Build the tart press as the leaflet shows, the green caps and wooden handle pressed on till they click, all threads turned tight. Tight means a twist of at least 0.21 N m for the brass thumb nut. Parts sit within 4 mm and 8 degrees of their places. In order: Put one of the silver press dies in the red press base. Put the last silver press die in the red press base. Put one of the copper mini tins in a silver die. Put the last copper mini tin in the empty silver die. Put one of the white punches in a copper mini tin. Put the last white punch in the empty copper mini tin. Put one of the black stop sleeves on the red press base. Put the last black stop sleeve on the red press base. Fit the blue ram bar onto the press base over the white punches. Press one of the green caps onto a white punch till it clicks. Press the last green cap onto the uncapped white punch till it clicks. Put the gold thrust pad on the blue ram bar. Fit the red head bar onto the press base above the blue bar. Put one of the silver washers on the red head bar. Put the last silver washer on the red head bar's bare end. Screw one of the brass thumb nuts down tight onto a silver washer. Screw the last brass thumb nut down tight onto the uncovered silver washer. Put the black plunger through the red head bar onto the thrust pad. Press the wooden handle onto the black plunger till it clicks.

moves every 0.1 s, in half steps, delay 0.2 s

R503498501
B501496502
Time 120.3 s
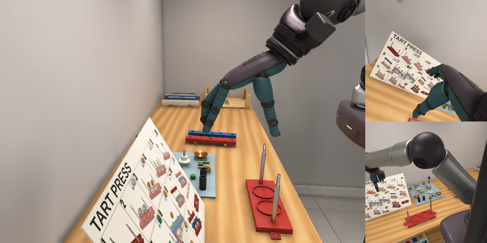C519 R529544367500600500402500520096t515488623i521606624m504606625r487607622l472604602e634470405

B505485506
B510471511
R501496511 B514458516
B518449519
B520445521
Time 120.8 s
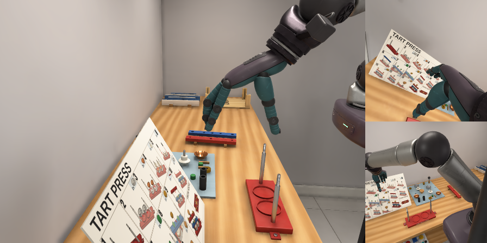C519 R530543372500600500402500518096t515488623i521606624m504606625r487607622l472604602e634470411

B520445521
B518449520
B515456517
B511467513
B506481508
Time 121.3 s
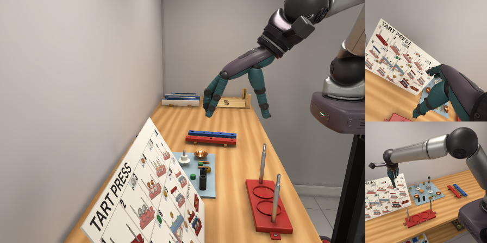C519 R532543393500600500401500511096t515488623i521606624m504606625r487607622l472604602e633470438

hold
hold
hold
hold
hold
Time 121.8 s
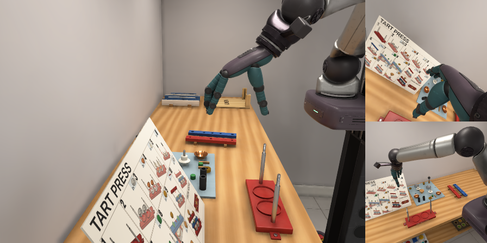C519 R533544396500600500400500509096t515488623i521606624m504606625r487607622l472604602e632471446

hold
hold
hold
hold
R502496504
Re500508500
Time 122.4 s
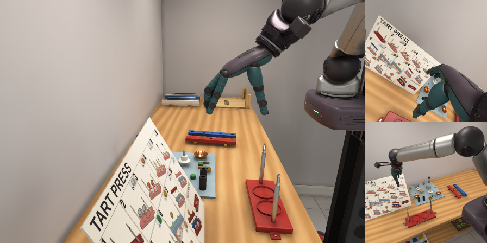C519 R533544397500600500400500509096t515488623i521606624m504606625r487607622l472604602e632470447

Re499512503
Re500518504
Re500520504
Re500526506
R503496501e499530507
Re499534509
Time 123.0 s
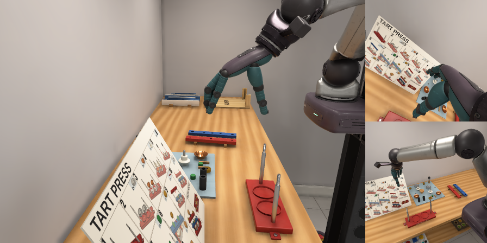C519 R533543397500600500400500509096t515488623i521606624m504606625r487607622l472604602e632473448

Re499536509
Re499540509
Re497544510
Re497548510
Re495550509
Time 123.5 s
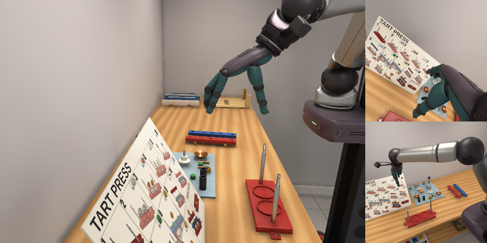C519 R533543397500600500400500509096t515488623i521606624m504606625r487607622l472604602e632479450

Re495550509
Re494550507
Re494550507
Re493552505
Re491554506
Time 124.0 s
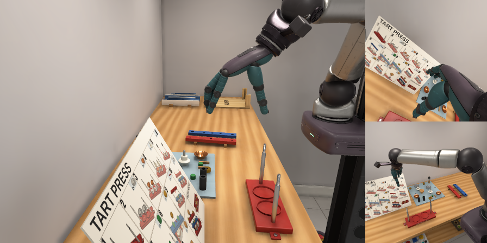C519 R533543397500600500400500509096t515488623i521606624m504606625r487607622l472604602e632488452

Re491556504
Re490556502
Re488556503
Re487556501
Re486556502
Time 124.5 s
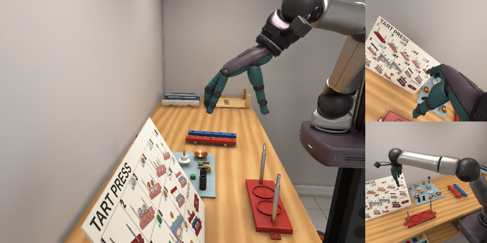C519 R533543397500600500400500509096t515488623i521606624m504606625r487607622l472604602e630501453

Re485556500
R502500504e487550499
Re488542498
Re490534497
R503500501
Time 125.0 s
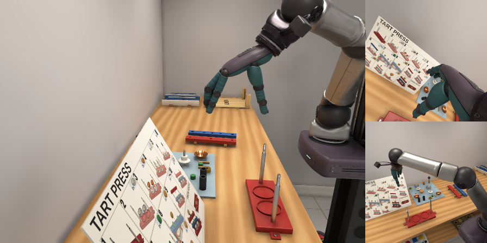C519 R533543397500600500400500509096t515488623i521606624m504606625r487607622l472604602e627512454

Re492520497
hold
hold
hold
hold
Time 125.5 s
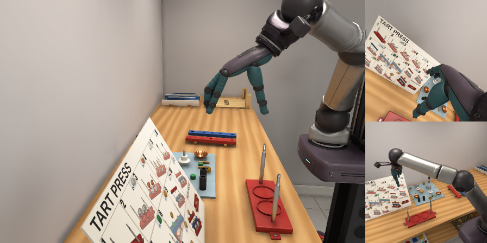C519 R533543397500600500400500509096t515488623i521606624m504606625r487607622l472604602e626515453

hold
Ri501500500r500495501
Rm501500500r500472499l501485506
Ri502500500m502500500r501440477l505454502
Rr502442452l507437477
Rr505468448l506454454
Rr502494469l504483458
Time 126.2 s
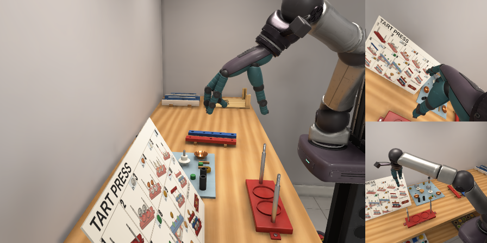C519 R533543397500600500400500509096t515488623i523605624m505606625r485557610l473570608e626515453

Rr500500490l501500481
Rr500500498l500502495
R500494506t500505501i500492501m500495500r500500498l501501497
R494482517500504500500
R483478537500508500500t500506501i501493500m500495500r500500499
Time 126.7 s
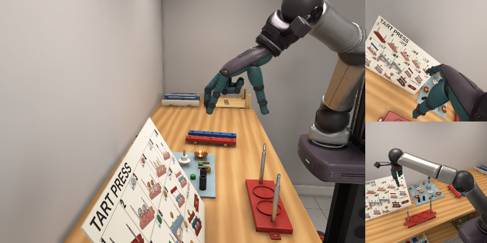C519 R533543397500600500400500509096t515488623i523605624m506606625r490540567l478539562e626515453

R469496562500512500500t500505500m500495500
R455520585500516500500t500504500i500499500m500495500
R449544603500520500500t500508501i500497501
R444556611500524500500t500501500i500500501
R441562615500524500500i500501500
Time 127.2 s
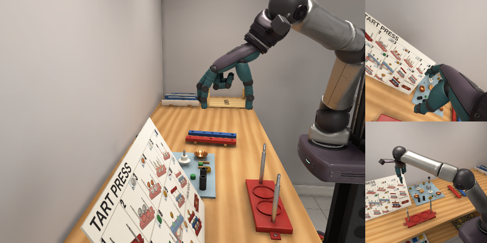C519 R526544410500600500401500517084t515498624i524596625m506597625r490540566l479539559e625513457

R439562616501524502500
R440564617501524502500
R442564617501524502500
R441564615498524501500
R441564615500524500500
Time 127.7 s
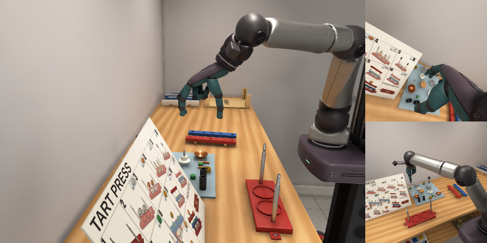C519 R513558433500600500406500534084t515498624i524596625m506597625r490540566l479539559e622512460

R440564617500524500500
R442562617500524500500e452524498
R442562617501524502500
R441562615501524502500
R439564616501524502500
